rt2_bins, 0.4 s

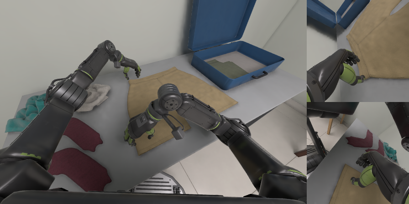R 270 53 837, 0 0 -100, -38 93 0, 50, tips 15 15 124, 21 79 125, 4 80 125, -12 80 122, -28 82 109. L 682 150 829, 7 5 -100, -45 89 1, 50, tips 15 -15 124, 21 -79 125, 4 -79 125, -12 -80 122, -27 -82 109. Base. Head 1 50. Camera 100 3 1275, 64 2 -77, 3 -100 0

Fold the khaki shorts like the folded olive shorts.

0 128 127 124 128 128 128 122 128 128 128 128 128 128 128 128 128 128 128 128 128 128 128 129 127 123 128 128 128 123 128 128 128 128 128 128 128 128 128 128 128 128 128 128 128 128 128 128 128 128
